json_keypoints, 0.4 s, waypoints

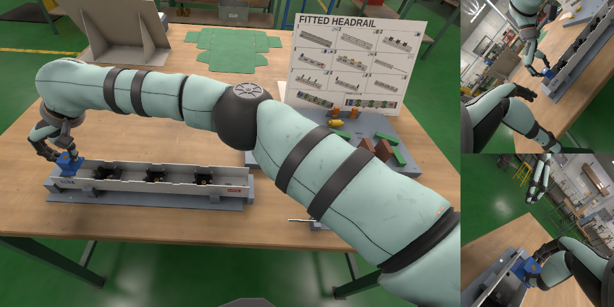R 538 211 84, 0 0 -100, 33 94 0, 22, tips 14 20 104, 20 55 106, 6 55 105. L 423 338 132, 0 0 -100, -90 43 0, 81, tips 13 10 103, 18 -89 104, 3 -90 105. Base. Head -18 42. Camera 145 -23 467, 61 -23 -76, -30 -95 5
{"right": {"points": [538.2, 211.8, 203.7, 531.0, 191.6, 83.8, 545.1, 231.3, 83.7], "thumb": [14.5, 20.4, 104.3], "index": [19.6, 55.2, 105.6], "middle": [5.6, 55.1, 104.6]}, "left": {"points": [423.2, 338.1, 252.2, 377.8, 359.8, 132.2, 468.8, 316.9, 132.2], "thumb": [12.7, 10.4, 103.3], "index": [17.8, -89.0, 104.3], "middle": [3.5, -89.5, 105.3]}, "base": [0.0, 0.0, 0.000], "head": [-0.313, 0.729]}

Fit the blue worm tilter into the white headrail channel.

{"right": {"points": [538.6, 208.6, 204.0, 533.4, 195.8, 84.0, 542.6, 221.4, 84.0], "thumb": [17.5, 47.4, 94.3], "index": [18.2, 39.6, 100.6], "middle": [4.4, 43.1, 99.9]}, "left": {"points": [423.5, 337.0, 252.4, 378.1, 358.7, 132.4, 469.1, 315.8, 132.4]}, "base": [0.1, 0.8, 0.001]}
